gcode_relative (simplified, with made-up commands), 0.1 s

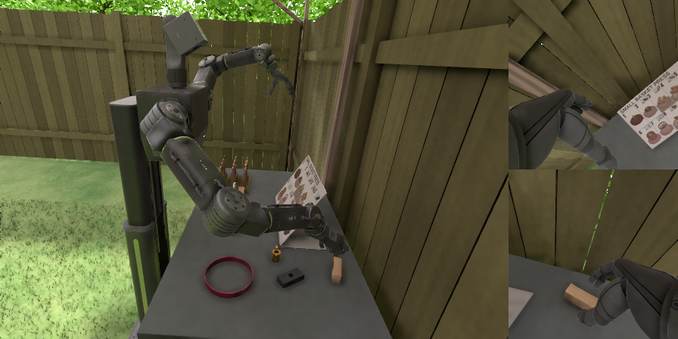R 614 -171 117, 9 38 -92, 97 -23 0, 46, tips 12 10 104, 20 68 106, 5 69 105, -9 34 55, -18 33 50. L 429 374 560, 0 0 -100, -100 0 0, 81, tips 13 10 103, 18 -89 104, 3 -90 105, -11 -90 102, -24 -88 86. Base. Camera 337 -921 715, -1 92 -39, 100 3 5

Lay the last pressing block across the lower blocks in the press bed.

T1 G91 G1 X7.4 Y-5.1 Z-11.3 A0.2 B0.4 C-0.3 S46.1
